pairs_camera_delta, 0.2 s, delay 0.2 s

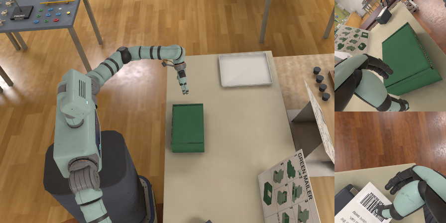R 104 585 1351, 55 18 82, -60 76 24, 33, tips 13 16 104, 18 62 105, 3 62 105. L 85 -126 1758, 10 59 80, -30 -75 59, 55, tips 12 -5 104, 18 -73 105, 3 -73 105. Base. Camera 1519, -11 -59 -80

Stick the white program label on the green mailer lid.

R: position x=+13 y=-8 z=+4 rotation rx=-0.1 ry=+0.2 rz=-0.1 grip=-1 thumb thumb_x=+0 thumb_y=+0 thumb_z=+0 index index_x=+0 index_y=+0 index_z=+0 middle middle_x=+0 middle_y=+0 middle_z=+0 | L: position x=+0 y=+0 z=+0 rotation rx=-0.1 ry=+0.0 rz=+0.0 grip=+1 thumb thumb_x=+0 thumb_y=-1 thumb_z=+0 index index_x=+0 index_y=+0 index_z=+0 middle middle_x=+1 middle_y=-1 middle_z=+1 | base forward=+0 left=+0 turn_left=+0.0
